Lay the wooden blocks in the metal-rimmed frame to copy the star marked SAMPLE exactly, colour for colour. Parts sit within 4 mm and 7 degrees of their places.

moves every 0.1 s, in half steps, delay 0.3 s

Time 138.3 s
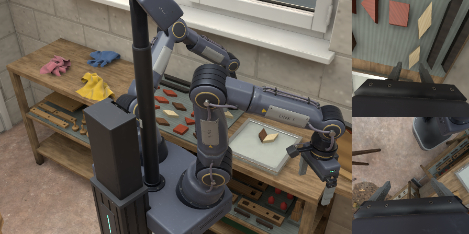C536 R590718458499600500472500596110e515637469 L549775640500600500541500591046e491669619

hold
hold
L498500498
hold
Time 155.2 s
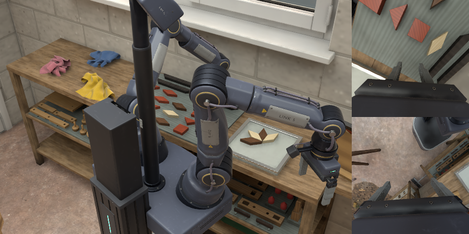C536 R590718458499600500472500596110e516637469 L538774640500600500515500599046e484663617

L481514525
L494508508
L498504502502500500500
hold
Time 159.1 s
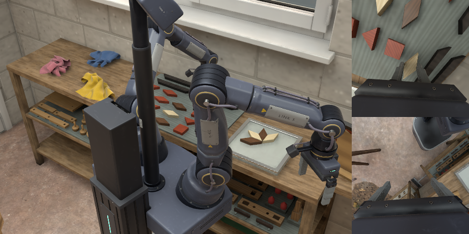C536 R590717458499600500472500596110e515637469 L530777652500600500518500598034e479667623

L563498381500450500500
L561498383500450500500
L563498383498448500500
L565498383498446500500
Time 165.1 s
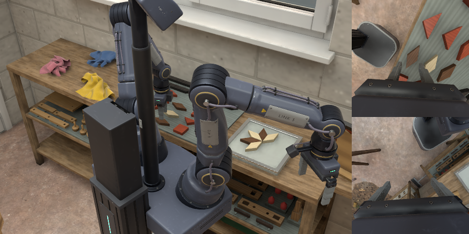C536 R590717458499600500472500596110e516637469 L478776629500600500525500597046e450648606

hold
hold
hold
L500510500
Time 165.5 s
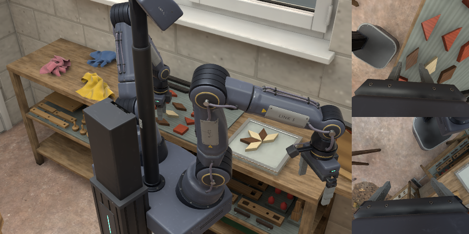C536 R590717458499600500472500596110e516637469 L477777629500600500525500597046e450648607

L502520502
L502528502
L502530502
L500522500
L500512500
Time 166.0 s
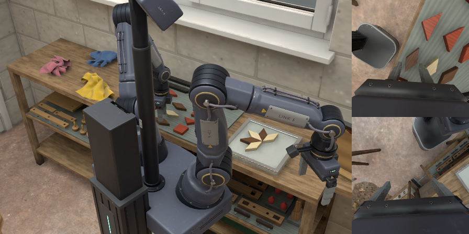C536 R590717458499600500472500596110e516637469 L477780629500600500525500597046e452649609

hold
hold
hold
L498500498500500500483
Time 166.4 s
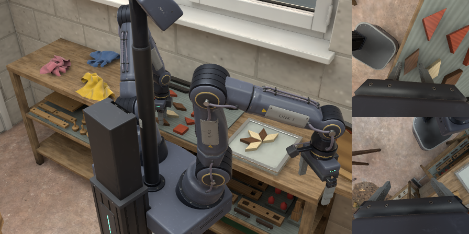C536 R590717458499600500472500596110e516637469 L477784630500600500525500597046e455652613

hold
hold
hold
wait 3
L500500500500500500493
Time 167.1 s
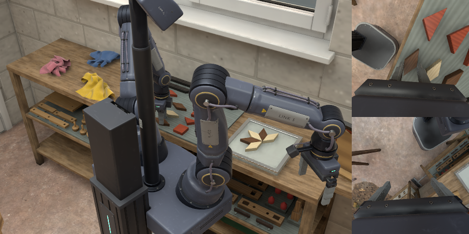C536 R590717458499600500472500596110e516637469 L477784630500600500525500597034e455652613

hold
L500498500500500500504
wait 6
L498496500
L500490498
L504476496500502500500
L514464491500506500500
L537456478500512500500
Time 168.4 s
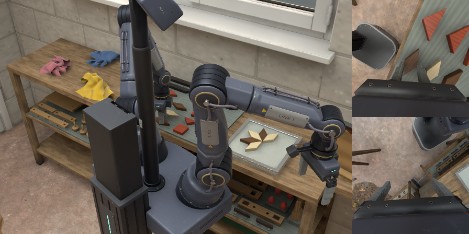C536 R590717458499600500472500596110e516637469 L477784630500600500525500597034e455652613

L564458463500520500500
L588470450500530500500
L607484441500536498500
L613494437500536498500
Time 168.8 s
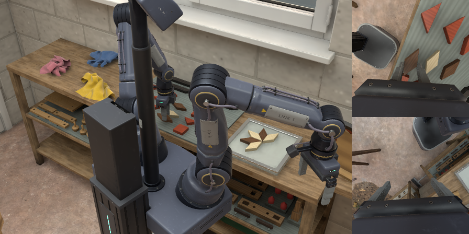C536 R590717458500600500472500596110e516637469 L483777627500600500531500595034e453649608

L615498435500536500500
L615500437498536500500
L613500437498538500500
L613498437500538498500
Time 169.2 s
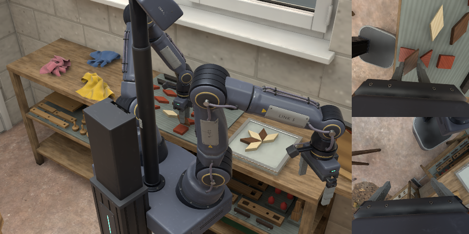C536 R590717458500600500472500596110e515637469 L505774614500600500554500584034e462648606

L615498435500538498500
L613498437500536498500
L613500437500536498500
L615500437500536498500
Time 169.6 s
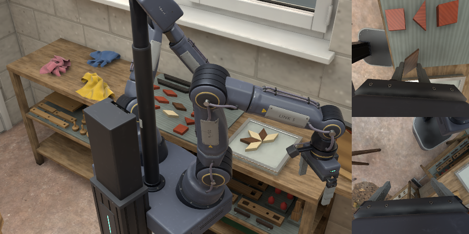C536 R590718458500600500472500596110e515637469 L529774601500600500575500567034e480652606

L615498435500538500500
L611498437500536500500
L607502439498536498500
L594506446498532498500
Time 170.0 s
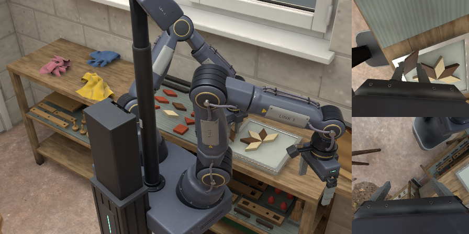C536 R590718458499600500472500596110e515637469 L554774588499600500589500545034e497660603

L578510457500526498500
L547510474500514498500
L525510487500508498500
L508508496
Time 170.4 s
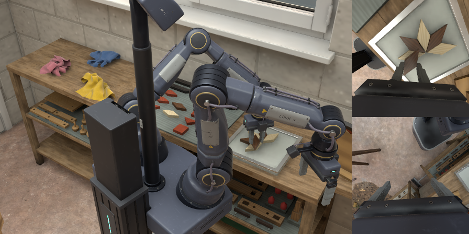C536 R590718458499600500472500596110e515637469 L575775576499600499598501521034e513670597

hold
hold
hold
hold
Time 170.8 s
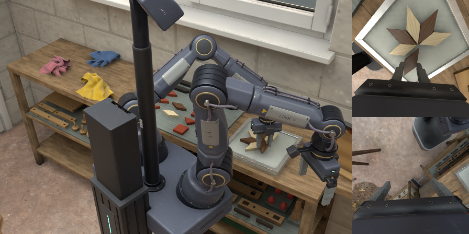C536 R590718458499600500472500596110e515637469 L581777573500600500599500516034e518675595

hold
L496498502
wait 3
L498506500
L498514498
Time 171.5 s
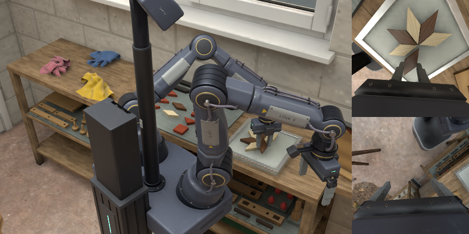C536 R590718458499600500472500596110e515637469 L580777574500600500599500516034e518675595

L498520500
L498518500
L498514504
L496512504
L496508506
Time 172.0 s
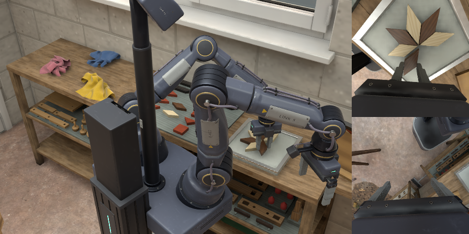C536 R590718458499600500472500596110e515637469 L580780573500600500599500516034e519677595

L494504504
hold
L496500500500500500510
L498500500500500500506
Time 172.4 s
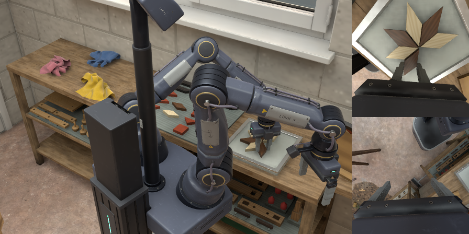C536 R590718458499600500472500596110e515637469 L580782574500600500599500516034e520678595

hold
hold
hold
hold
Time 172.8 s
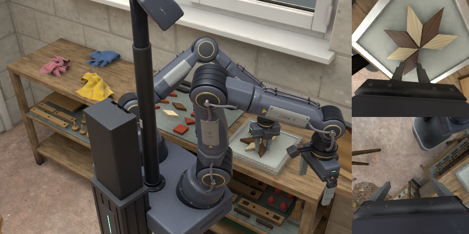C536 R590718458499600500472500596110e515637469 L580783574500600500599500516038e520678595

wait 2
L498496500
L496490502
L492478506500498500500
L481468511500494500506
L459462528500484498500
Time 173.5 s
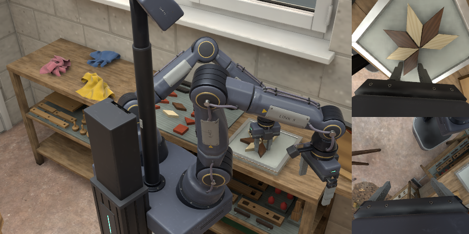C536 R590718458499600500472500596110e515637469 L580783574500600500599500516040e520678595

L434464551500474500500
L407474570500466500500
L390486581500460500500
L378492589500454500500
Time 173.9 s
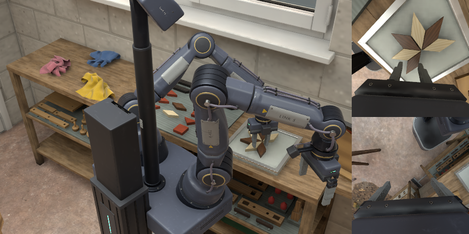C536 R590718458499600500472500596110e515637469 L576777577500600500598500521046e515673597

L380496591500454500500
L378498591500454502500
L380500589500456502500
L378500589500454502500
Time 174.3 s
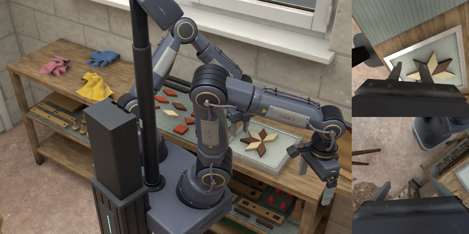C536 R590718458499600500472500596110e515637469 L555774593501600500588500547046e498661604

L378500591500454500500
L382498589500454500500
L380498589500454500500
L380500589500456502500
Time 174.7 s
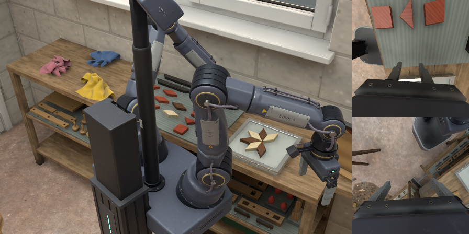C536 R590718458499600500472500596110e516637469 L530774612500600500568500574046e480655610

L386502583500458502500
L397506576502462500500
L417512560502468500500
L448514538500480502500
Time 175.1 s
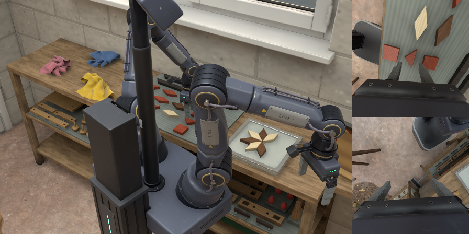C536 R590717458499600500472500596110e516637469 L505774631500600499540500592046e463652612

L473514521500490502500
L490508506
L496504500
hold
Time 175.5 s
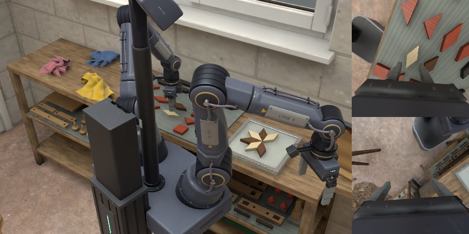C536 R590717458499600500472500596110e516637469 L488776644500600500518500598046e455653614

hold
hold
hold
hold
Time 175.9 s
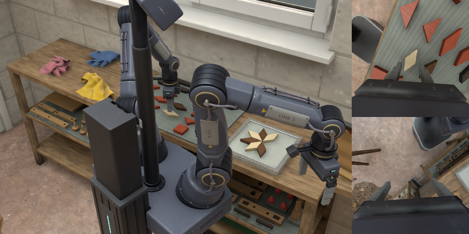C536 R590717458499600500472500596110e516637469 L487777645500600500517500599046e455653615

L502498498
hold
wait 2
L500510498
L502522496500502498500
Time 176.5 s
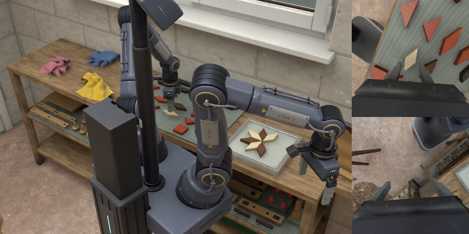C536 R590717458499600500472500596110e516637469 L487777644500600500517500599046e455653615

L502530496
L502530498500502500500
L500522498
L500512498
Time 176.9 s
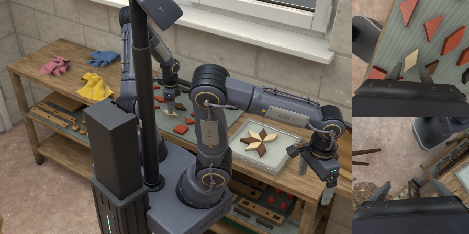C536 R590717458499600500472500596110e516637469 L487780644500600500518500598046e456655616

hold
hold
hold
L500500500500500500483
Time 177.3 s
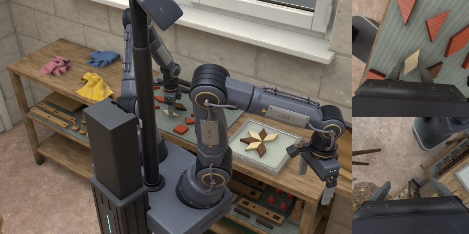C536 R590717458499600500472500596110e516637469 L488785644500600500518500598046e459657619

hold
hold
L498498498
hold
hold
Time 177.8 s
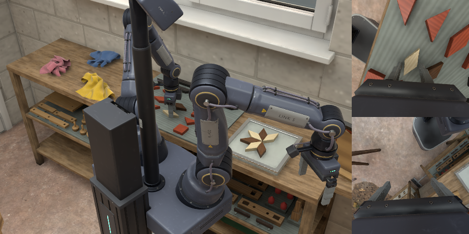C536 R590717458499600500472500596110e516637469 L488785644500600499518501598046e459658619

hold
L498498500500500500493
L498498500500500500504
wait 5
L500496498
L500490498
L504476494500502500500
L515462489
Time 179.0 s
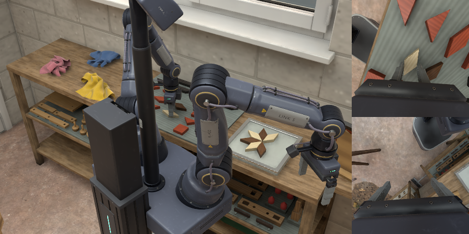C536 R590717458499600500472500596110e516637469 L488785644500600499518501598034e459657619

L537454474500506500500
L564458457500508500500
L589470440500510500500
L603484430500512500500
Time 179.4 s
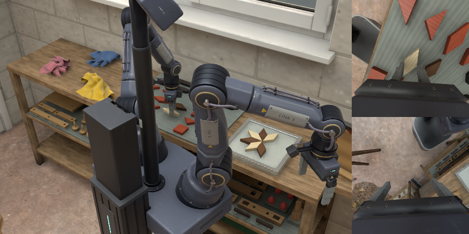C536 R590717458499600500472500596110e516637469 L489780643500600500519500598034e458655616

L613492423500514500500
L613496423500514500500
L615498423500514498500
L613500425500514498500
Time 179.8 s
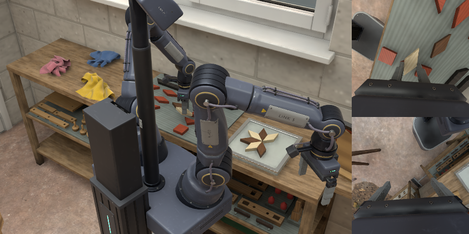C536 R590717458500600500472500596110e515637469 L506774632500600500526500597034e465652612

L611500425500514498500
L611498423500514500500
L615498423500514500500
L613498423500514498500
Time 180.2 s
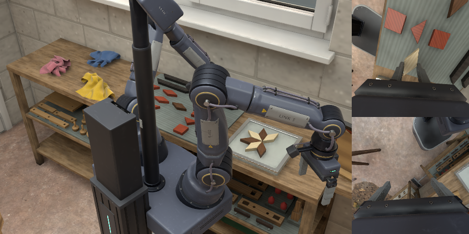C536 R590718458500600500472500596110e515637469 L531774616500600500536500593034e482654608

L613500423500514498500
L613498423500514498500
L613500425500514498500
L609502427498514498500
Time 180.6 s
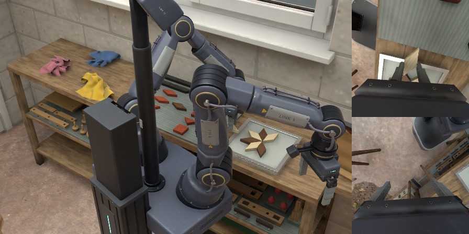C536 R590718458499600500472500596110e515637469 L555774600499600500545500589034e499660602

L595506434498512500500
L576508447500510498500
L547510468500506498500
L523510485500504498500
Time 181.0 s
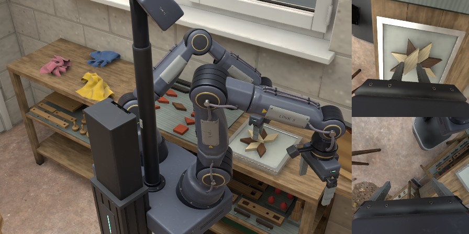C536 R590718458499600500472500596110e515637469 L579774584499600500554500584034e515670593

L508508494
hold
hold
hold
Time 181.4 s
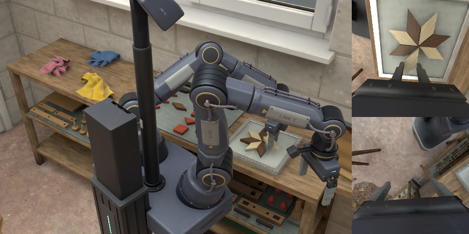C536 R590718458499600500472500596110e515637469 L591776576500600500558501581034e523678587

hold
hold
L496498504
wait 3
L498506498
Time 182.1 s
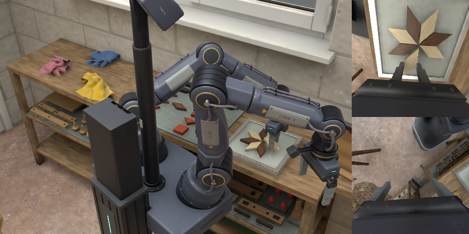C536 R590718458499600500472500596110e515637469 L591777576500600500558500581034e524679587

L500512498
L498518500
L496520502
L494518502
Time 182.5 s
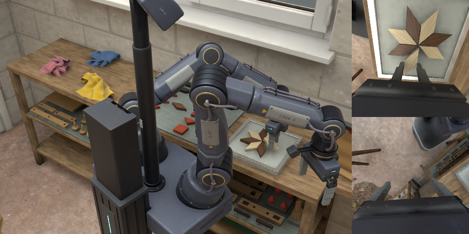C536 R590718458499600500472500596110e515637469 L591778576500600500558500581034e524679587

L494510500
L494506500
L494504502
L494502502
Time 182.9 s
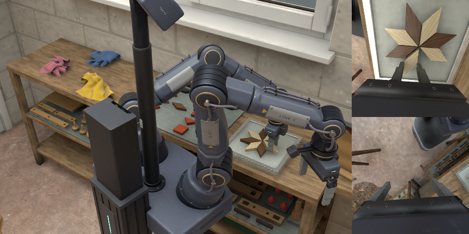C536 R590718458499600500472500596110e515637469 L591782576500600500558500581034e525681587

L496500500500500500510
L496498500500500500506
hold
hold
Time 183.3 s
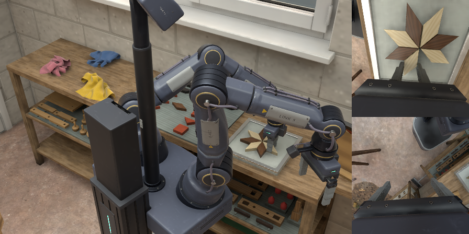C536 R590718458499600500472500596110e515637469 L590783576500600500558500581034e525681588

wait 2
L498496500
L498490500
L494478504
L483468511500500500506
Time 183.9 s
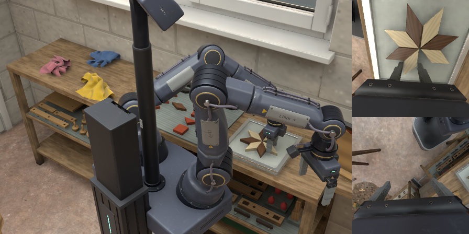C536 R590718458499600500472500596110e515637469 L590783576500600500558500581040e525681588

L463462532500498500500
L440464551500494500500
L417474572500492500500
L400484586500492500500
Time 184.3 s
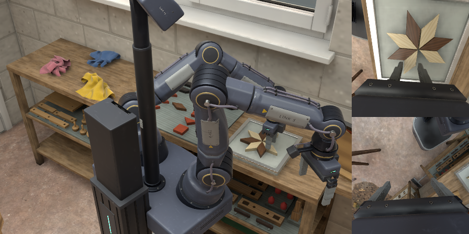C536 R590718458499600500472500596110e515637469 L588778578500600500558500581040e523678588

L394492591500490500500e421458561
L392496593500490500500
L394500591500490500500
L394500591500490500500
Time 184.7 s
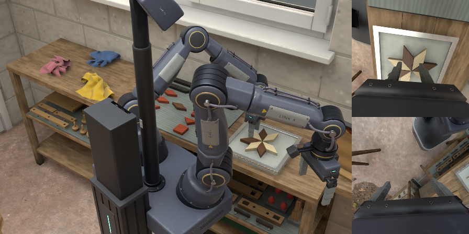C536 R590718458499600500472500596110e515637469 L570773594500600500554500584046e511668597

L390500593500490502500
L394498591500490502500
L394498593500490500500
L394498591500490500500
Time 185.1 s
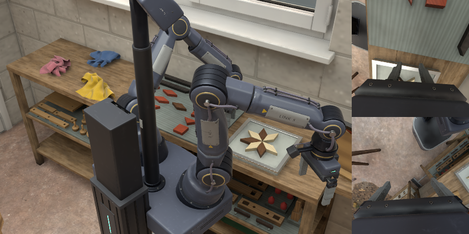C536 R590718458499600500472500596110e516637469 L548774613501600500547500588046e493661608

L392500591500490500500
L394500589500492502500
L396500590500492502500
L398502590502490500500
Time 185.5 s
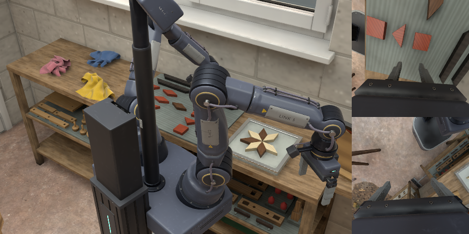C536 R590718458499600500472500596110e516637469 L526773633500600499541500591046e477658615

L409506578502490500500
L425510563
L452512540500496500500
L475512519
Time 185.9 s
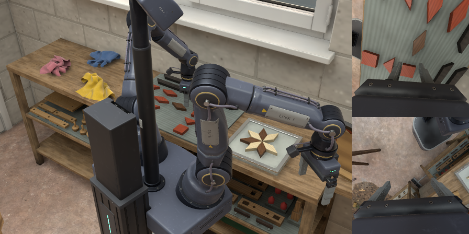C536 R590718458499600500472500596110e516637469 L504774651500600500535500594046e463658619

L492510506
hold
hold
hold
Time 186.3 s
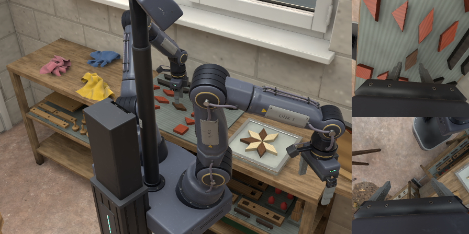C536 R590717458499600500472500596110e516637469 L496777659500600499532500595046e458660622

hold
hold
hold
L500500498
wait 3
L500508498
L500520498
